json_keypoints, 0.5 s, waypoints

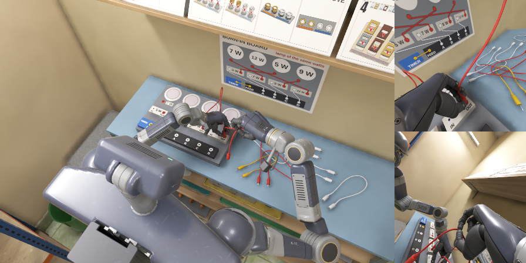R 428 -71 323, 17 65 -74, 19 71 67, 0, tips 18 37 106, 21 50 107, 6 45 63, -10 43 56, -22 42 51. L 528 33 83, -4 -32 -95, -92 37 -9, 3, tips 14 -37 124, 24 -58 126, 6 -53 125, -10 -43 56, -22 -42 51. Base. Camera -107 -304 1202, 44 33 -83, 48 -87 -9
{"right": {"points": [407.0, -149.5, 412.0, 425.7, -78.5, 316.6, 429.5, -64.3, 330.0], "thumb": [18.5, 36.8, 106.2], "index": [20.9, 49.6, 107.4], "middle": [6.2, 44.7, 62.7], "ring": [-10.0, 42.8, 56.0], "little": [-21.9, 41.6, 51.0]}, "left": {"points": [533.1, 72.3, 196.2, 517.0, 37.8, 81.8, 538.7, 29.1, 83.8], "thumb": [14.5, -36.9, 123.6], "index": [23.8, -57.8, 125.9], "middle": [5.8, -53.0, 124.6], "ring": [-10.0, -43.4, 55.5], "little": [-21.9, -41.6, 50.6]}, "base": [0.0, 0.0, 0.000]}

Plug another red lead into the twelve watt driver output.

{"right": {"points": [407.1, -149.7, 412.2, 425.8, -78.7, 316.7, 429.7, -64.4, 330.2], "thumb": [18.1, 44.3, 102.3], "index": [20.7, 43.1, 103.3], "middle": [6.2, 44.4, 63.3], "ring": [-10.1, 43.0, 55.9], "little": [-21.5, 41.6, 50.9]}, "left": {"points": [532.8, 72.6, 190.1, 518.0, 37.7, 75.8, 536.5, 30.3, 77.5], "thumb": [18.5, -57.2, 116.4], "index": [20.6, -42.0, 119.6], "middle": [5.8, -48.0, 122.7], "ring": [-10.4, -43.0, 55.6], "little": [-21.4, -41.4, 50.9]}, "base": [0.0, 0.2, 0.000]}
